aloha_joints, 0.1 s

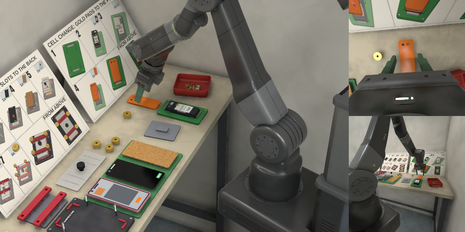R joints -3 38 91 8 33 -20, 604 -22 39, 31 9 -94, 28 -96 0, 59. Torso joints 432. Camera -565 1075 1144, 55 -58 -60, -74 -67 -3
[-0.046, 0.664, 1.581, 0.145, 0.575, -0.345, 0.53, 0.432]

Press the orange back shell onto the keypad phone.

[-0.047, 0.690, 1.589, 0.153, 0.540, -0.355, 0.53, 0.432]
